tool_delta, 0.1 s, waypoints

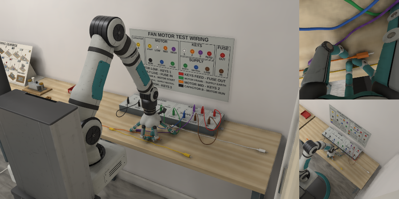R -29 814 1137, 1 100 0, -19 1 -98, 16, tips 0 -16 133, 112 -37 129, 9 13 133, -10 13 132, -113 -36 129. Base. Camera 814, -2 46 89, 100 5 0

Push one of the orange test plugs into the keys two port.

R500500500500500500490t500505500m497496500r503496500l500500500 B500500500
